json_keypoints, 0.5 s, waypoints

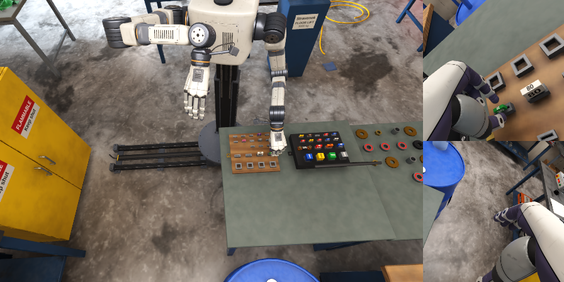R 521 19 1380, 0 0 -100, 100 0 0, 96, tips 15 -12 123, 21 106 124, 4 106 125, -13 107 122, -28 104 102. L 415 332 925, 4 1 -100, -95 -30 -4, 7, tips 15 -31 124, 16 -62 125, 7 -44 74, -10 -41 66, -21 -39 60. Base. Camera 1023 181 2019, -48 -14 -86, -21 98 -4
{"right": {"points": [521.1, 19.3, 1500.3, 463.1, 19.4, 1380.3, 579.1, 19.3, 1380.3], "thumb": [15.0, -12.0, 123.1], "index": [21.1, 105.6, 124.2], "middle": [4.0, 106.3, 125.3], "ring": [-12.5, 106.7, 121.6], "little": [-28.1, 104.4, 102.2]}, "left": {"points": [410.0, 330.6, 1044.7, 401.6, 328.3, 924.2, 427.6, 336.4, 925.3], "thumb": [15.1, -30.9, 124.4], "index": [15.5, -62.5, 125.3], "middle": [6.5, -43.7, 74.3], "ring": [-10.1, -40.5, 65.7], "little": [-21.3, -38.8, 59.8]}, "base": [0.0, 0.0, 0.000]}

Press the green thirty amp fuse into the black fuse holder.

{"right": {"points": [521.5, 19.6, 1500.2, 463.4, 19.7, 1380.2, 579.4, 19.5, 1380.2]}, "left": {"points": [408.4, 330.4, 1038.6, 405.1, 329.3, 918.2, 424.1, 335.4, 919.3], "thumb": [15.0, -36.9, 124.4], "index": [15.5, -57.5, 125.3], "middle": [6.1, -43.6, 74.0], "ring": [-10.2, -40.6, 65.8], "little": [-21.0, -38.8, 59.7]}, "base": [0.0, -0.3, 0.000]}
